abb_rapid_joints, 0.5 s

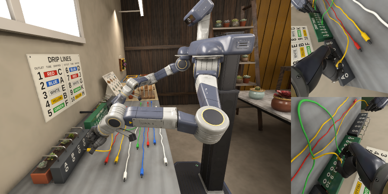R joints 23 65 -85 84 36 -57 -30, 603 -29 85, 64 -34 -69, 21 94 -28, 2, tips 18 35 107, 18 58 108, 7 45 62, -10 44 56, -22 42 51. L joints 68 63 -81 77 81 -49 -97, 605 370 76, 63 31 -71, -22 95 21, 1, tips 19 -35 106, 18 -58 108, 7 -46 63, -10 -43 56, -22 -42 50. Torso joints 561. Base. Camera 347 846 458, 3 -95 -30, -100 -2 -4
T_ROB_R: MoveAbsJ [22.7,64.6,-84.8,84.2,35.5,-57.1,-30.2], vmax, fine, tool0;
T_ROB_R: g_MoveTo 1.7;
T_ROB_R: Set_thumb [18.2,34.7,106.7];
T_ROB_R: Set_index [18.3,57.9,108.1];
T_ROB_R: Set_middle [6.6,44.8,62.4];
T_ROB_R: Set_ring [-10.1,43.6,55.7];
T_ROB_R: Set_little [-21.7,41.7,50.8];
T_ROB_L: MoveAbsJ [67.9,63.1,-81.3,76.6,81.4,-49.4,-96.7], vmax, fine, tool0;
T_ROB_L: g_MoveTo 1.3;
T_ROB_L: Set_thumb [19.2,-35.3,106.3];
T_ROB_L: Set_index [18.4,-57.6,107.7];
T_ROB_L: Set_middle [6.5,-45.6,62.6];
T_ROB_L: Set_ring [-9.8,-43.0,55.8];
T_ROB_L: Set_little [-22.4,-41.6,50.4];
Set_torso [560.6];
Set_base [0.0,0.0,0.0];

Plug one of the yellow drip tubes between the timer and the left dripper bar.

T_ROB_R: MoveAbsJ [8.5,66.6,-84.8,65.2,47.6,-46.2,-45.2], vmax, fine, tool0;
T_ROB_R: g_MoveTo 0.0;
T_ROB_R: Set_thumb [20.8,55.7,92.7];
T_ROB_R: Set_index [23.3,38.9,94.2];
T_ROB_R: Set_middle [6.6,44.8,62.3];
T_ROB_R: Set_ring [-10.2,43.1,55.6];
T_ROB_R: Set_little [-21.3,41.7,51.0];
T_ROB_L: MoveAbsJ [58.4,61.6,-74.4,55.7,97.5,-57.1,-126.3], vmax, fine, tool0;
T_ROB_L: g_MoveTo 0.0;
T_ROB_L: Set_thumb [19.2,-44.3,101.4];
T_ROB_L: Set_index [20.4,-48.1,102.2];
T_ROB_L: Set_middle [6.5,-45.6,62.2];
T_ROB_L: Set_ring [-9.9,-43.1,55.7];
T_ROB_L: Set_little [-22.1,-41.7,50.3];
